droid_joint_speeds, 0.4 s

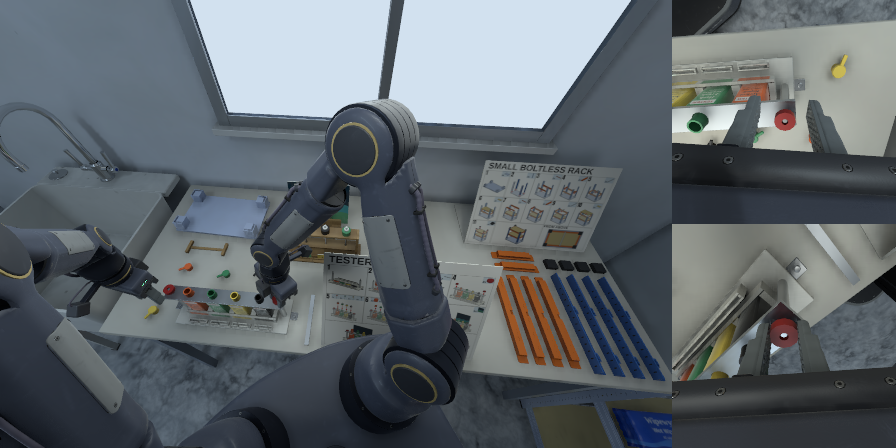R joints -27 43 1 117 -19 29 116, 346 -1 133, -6 15 -99, -94 -34 0, 25. L joints -23 38 -43 101 7 46 123, 465 284 179, 0 0 -100, 64 77 0, 44. Torso joints 593. Base. Head -25 52. Camera 41 -31 799, 56 -26 -79, -42 -91 0

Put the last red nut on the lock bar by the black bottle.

[0.00, 0.00, 0.00, 0.00, 0.00, 0.00, 0.00, 0.85, -0.19, 0.29, -0.24, -0.24, 0.38, 0.16, 1.05, 0.60, 0.000, 0.000, 0.000, 0.000, 0.00, 0.00]
